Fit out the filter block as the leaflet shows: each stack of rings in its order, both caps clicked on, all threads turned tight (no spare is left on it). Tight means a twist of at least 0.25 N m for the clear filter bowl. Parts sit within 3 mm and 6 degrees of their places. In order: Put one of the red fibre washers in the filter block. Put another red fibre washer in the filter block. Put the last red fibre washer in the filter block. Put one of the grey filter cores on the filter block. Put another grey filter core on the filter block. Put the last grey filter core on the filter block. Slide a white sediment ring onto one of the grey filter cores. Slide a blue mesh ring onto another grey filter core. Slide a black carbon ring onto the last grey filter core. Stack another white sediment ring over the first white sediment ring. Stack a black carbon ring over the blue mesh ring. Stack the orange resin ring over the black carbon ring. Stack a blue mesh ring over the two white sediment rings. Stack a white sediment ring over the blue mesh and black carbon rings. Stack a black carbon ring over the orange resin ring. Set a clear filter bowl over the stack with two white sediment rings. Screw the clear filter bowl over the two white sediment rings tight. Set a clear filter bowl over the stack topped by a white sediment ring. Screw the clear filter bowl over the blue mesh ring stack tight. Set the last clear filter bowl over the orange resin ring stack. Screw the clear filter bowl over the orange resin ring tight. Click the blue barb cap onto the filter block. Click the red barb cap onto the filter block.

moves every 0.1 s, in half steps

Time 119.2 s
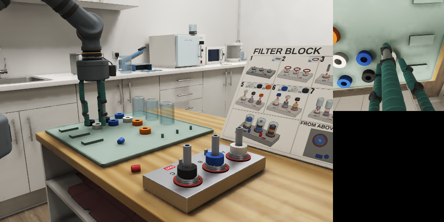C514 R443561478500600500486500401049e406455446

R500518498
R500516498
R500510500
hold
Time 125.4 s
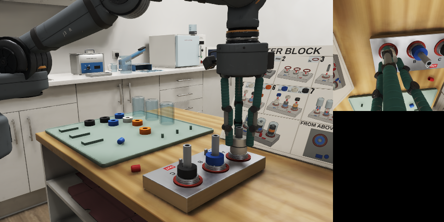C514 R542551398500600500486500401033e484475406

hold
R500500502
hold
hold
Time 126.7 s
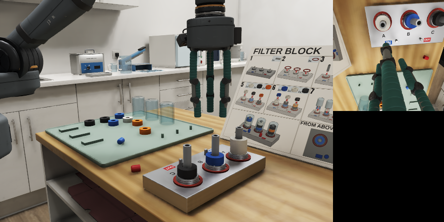C514 R525538412501600500486501401049e469462415

R416508569e420484549
R416508569e421478543
R416510569e423476539
R418512569
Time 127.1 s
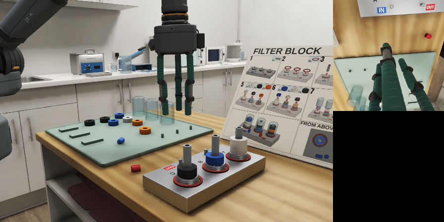C514 R507540427501600500486500401049e451458425

R418508571
R416508569
R418508569
R418508571
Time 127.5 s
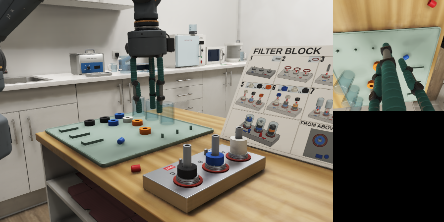C514 R489542442501600500486500401049e435453431

R418510571
R418510571
R418508569
R416508569e441498519
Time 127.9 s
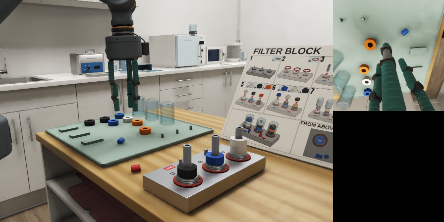C514 R471544458500600500486500401049e421450437

R416508569
R418510569
R418510571
R418510571
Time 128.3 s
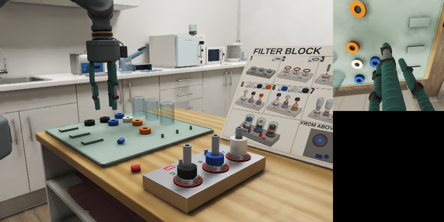C514 R450546475500600499486499401049e406450443

R416510569
R417512567
R425518563
R448532545e476518520
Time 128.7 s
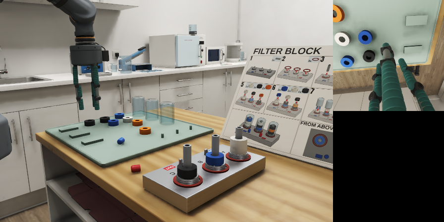C514 R436550487500600499486499401049e400451447

R472542526e489524515
R489530509
R498510502
hold
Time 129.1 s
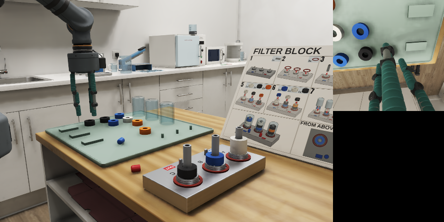C514 R433555489500600499486499401049e399455450

hold
R502520500
R502538500
R500536500
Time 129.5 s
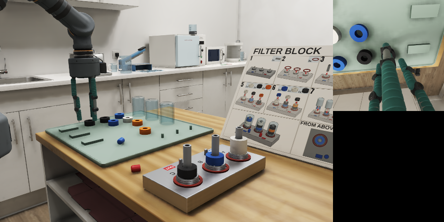C514 R434560489500600499486499401049e400456451

R500522500
R500518498
R500516500
R500510500
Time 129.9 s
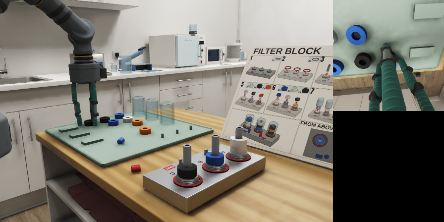C514 R433563489500600500486500401049e401458452

hold
hold
R500500500500500500481
hold
hold
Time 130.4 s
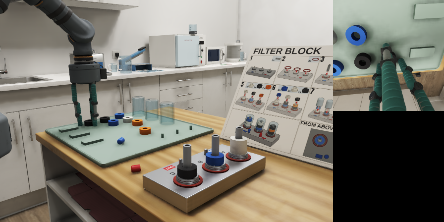C514 R433564489500600500486500401044e401458452

hold
hold
hold
hold
hold
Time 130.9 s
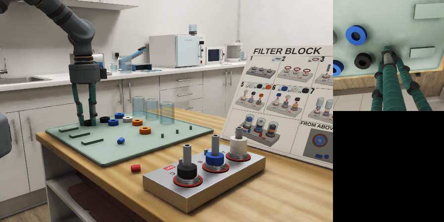C514 R433564489500600500486500401033e401458452

R507476491
R518454478
R540454454
R559466435
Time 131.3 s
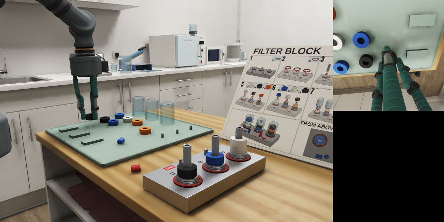C514 R438556484501600500486500401033e401454447

R570476426
R570480424
R570482422e531498465
R569482420e533500467
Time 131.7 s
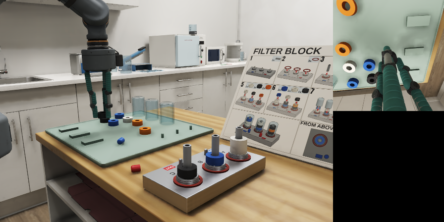C514 R453552467500600500486500401033e408451439

R569482420
R572482422
R572484422
R572482422
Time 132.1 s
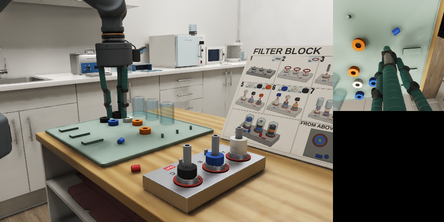C514 R468548450500600500486500401033e417450433

R569482420
R570482422
R570482422
R570482422
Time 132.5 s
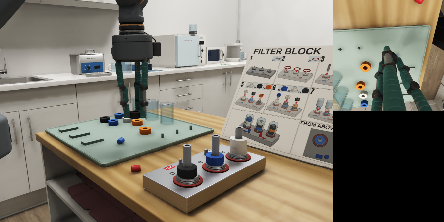C514 R484543433500600500486500401033e429451427

R570484422e556520469
R572484422e560518469
R570484422e564512468
R572482422e561518465
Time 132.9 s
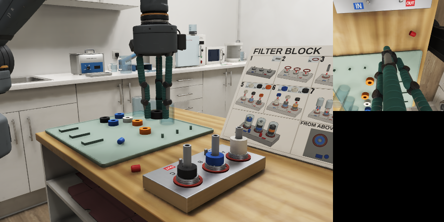C514 R499540416499600500486500401033e442454420

R570482422e565518462
R568482422e567518460
R570484422
R570486424
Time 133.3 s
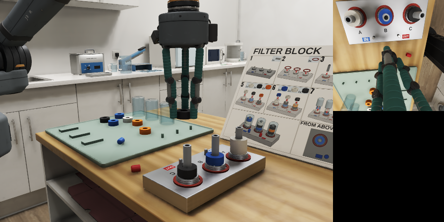C514 R514536399499600500486500401033e458458411

R566492426
R559502435
R536520457
R517532483
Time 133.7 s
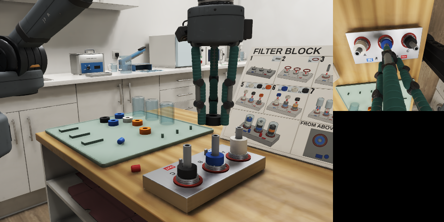C514 R526536385499600501486501401033e471463402

R504524498
R500508502498500498500
hold
hold
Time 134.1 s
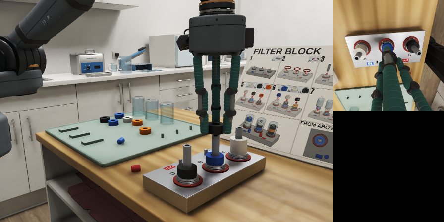C514 R527539385500600500486500401033e471464402

hold
R500502500
R500504500
R500506502
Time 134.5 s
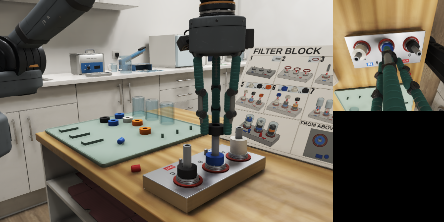C514 R527540384500600500486500401033e471464402

R500508502
R500508500
R500508500
R500508500
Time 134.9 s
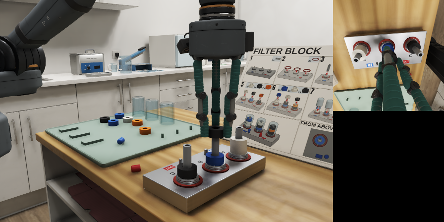C514 R527541385500600500486500401033e471465402

R500510500
R500512500
R502500500
hold
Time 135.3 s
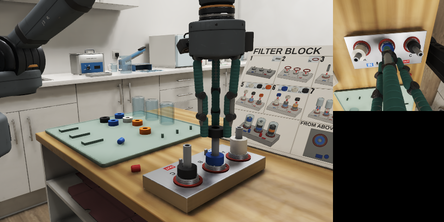C514 R527541385500600500486500401033e471465402

hold
R498500500
hold
hold
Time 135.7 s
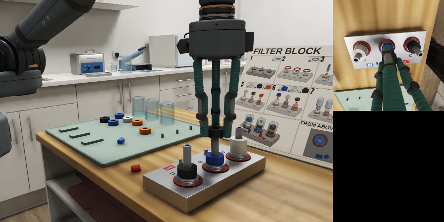C514 R527541385500600500486500401033e471465402

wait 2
R500502500
R500504500
R500506500
R500508500
R500510500
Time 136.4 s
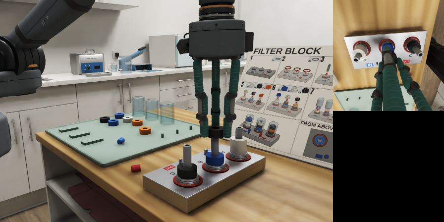C514 R527541385500600500486500401033e471465402

R502500500
hold
hold
hold
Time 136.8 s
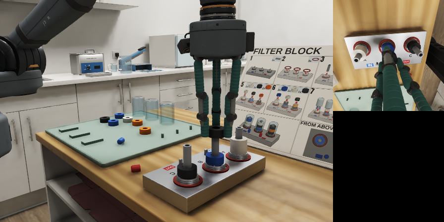C514 R527541385500600500486500401033e471465402

hold
hold
R500498500
R500496500
hold
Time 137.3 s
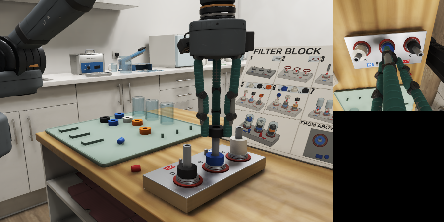C514 R527541385500600500486500401033e471465402

R500498500
hold
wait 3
R498500500
R498504500
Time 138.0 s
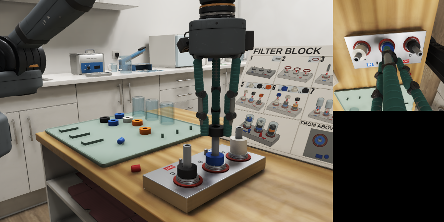C514 R527541385500600500486500401033e471464402

R500508500
R500510500
R500508500
R500504500
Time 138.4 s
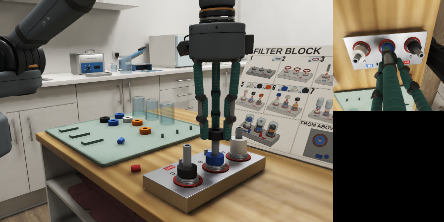C514 R527543385500600500486500401033e471465402

R500502500
hold
hold
R500526500
R500550500
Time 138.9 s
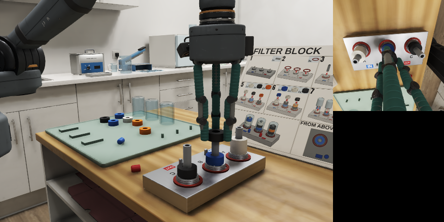C514 R527547385500600500486500401033e471468402

R500544500
R500524502500500498515
hold
R500502500
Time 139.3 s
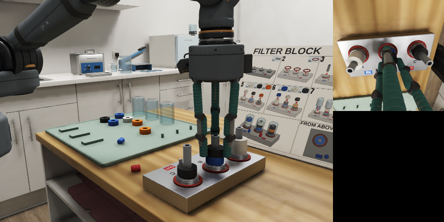C514 R527551385500600500486500401039e471469402

hold
hold
hold
hold
hold
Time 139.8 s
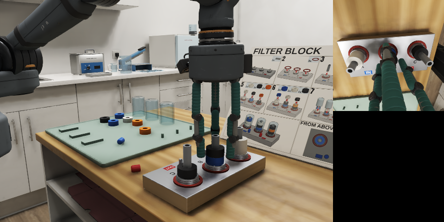C514 R527551385500600500486500401049e471469402

R500472500
R496444504
R486436525
R472446551
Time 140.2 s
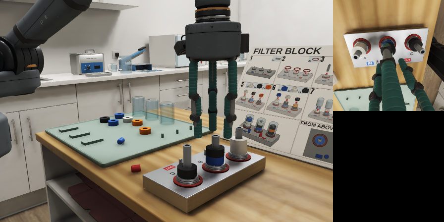C514 R525541388501600500486500401049e469464404

R460470576
R453494586
R452508590500500502500e452492552
R452514590e452498550
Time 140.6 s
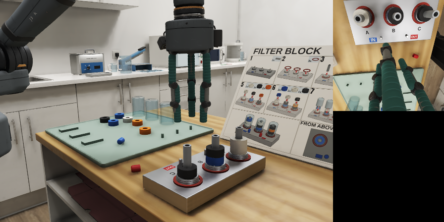C514 R515539407501600500486500401049e458459415

R452516590
R451514588
R452512590
R452514590
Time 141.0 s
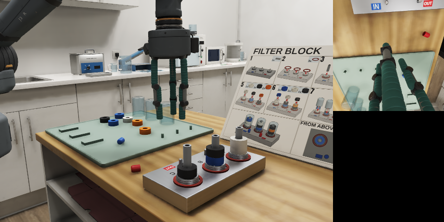C514 R504543427500600500486500401049e447458425

R452514590
R452514590
R452514590
R452516590e463508541
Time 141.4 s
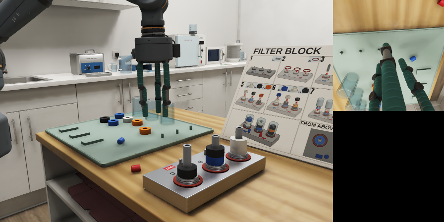C514 R494546447500600499486500401049e439457434

R453520588
R457524580
R471534555
R484542529
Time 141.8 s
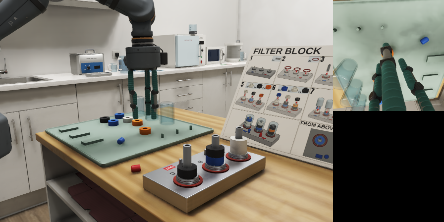C514 R486552461500600499486499401049e433460442

R495528510
R498510502
hold
hold
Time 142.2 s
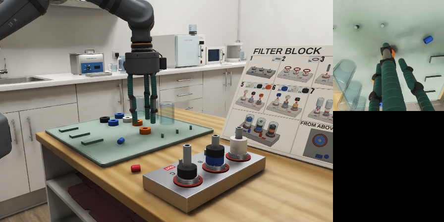C514 R485555462500600499486500401049e434461442

R498518502
R496536504
R496534502
R498524500
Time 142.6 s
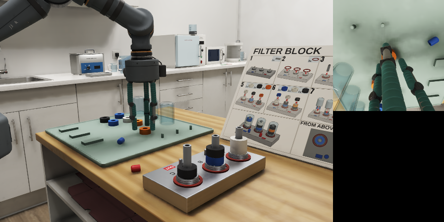C514 R485561463500600499486499401049e434463443

R500518500
R500516500
R500510500
R500504500
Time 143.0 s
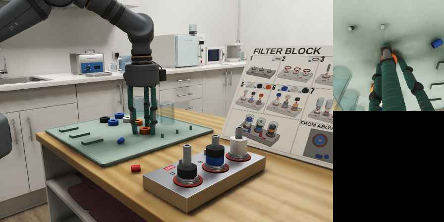C514 R485564462500600500486500401049e435465443

hold
R500500500500500500481
hold
hold
hold
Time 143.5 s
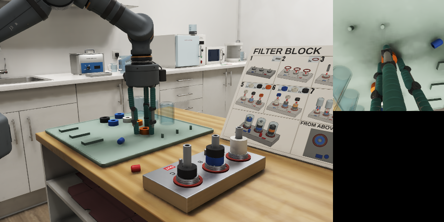C514 R485564462500600500486500401035e435465443

hold
hold
R500500500500500500495
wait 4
R503474490
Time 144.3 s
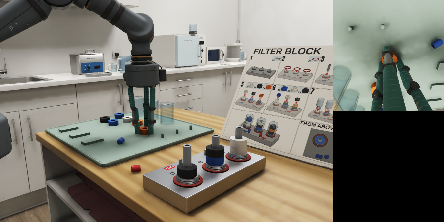C514 R485564462500600500486500401033e435465443

R508450473e492478481
R517448442e499476468
R525460416e508478457
R532470401e518482452
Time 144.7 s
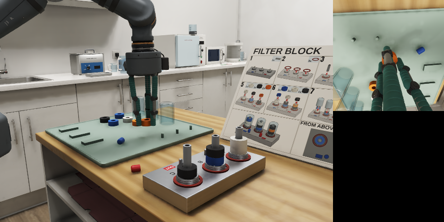C514 R488554451501600500486500401033e434460437

R532474399e516488452
R529474397e520486454
R529472397e520490454
R532474399e522494456
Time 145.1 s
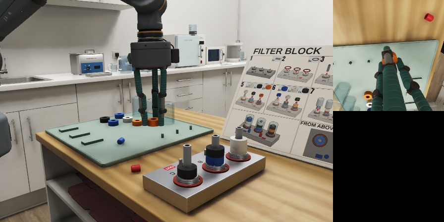C514 R495548429500600500486500401033e438457426

R531474397
R532474399
R532474399
R530474399
